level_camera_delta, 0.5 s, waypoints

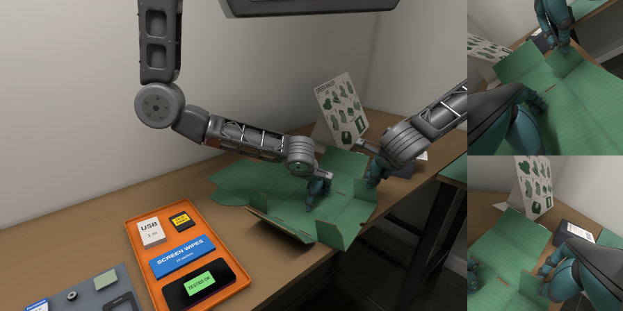R 382 439 640, -14 98 13, 55 -3 83, 0, tips 16 40 124, 26 53 126, 2 50 123, -10 40 61. L 235 497 643, 1 100 -1, -67 0 -74, 85, tips 15 3 124, 23 -97 125, 6 -98 124, -10 -41 64. Base. Camera 513, -2 46 89, 100 4 0

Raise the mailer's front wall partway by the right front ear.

R441501546481500480500t504535482i493482491m503490495r500501497 L494512498497500503499t500500500i500500500m501501502r500500500
